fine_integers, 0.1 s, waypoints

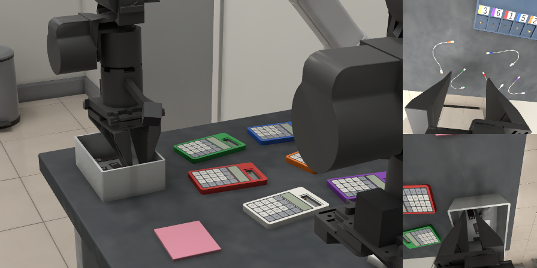R 503 -197 20, 0 4 -100, 99 13 1, 19. L 400 292 112, -1 2 -100, -1 100 2, 75. Camera 744 605 434, -35 -85 -39, -93 38 1
50325,-19703,2042,-20559,-23442,-473,1915,39995,29154,11220,220,-31291,-295,7500

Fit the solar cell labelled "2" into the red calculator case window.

50353,-19936,1983,-20528,-23424,-517,1908,39995,29142,11220,214,-31292,-294,7500
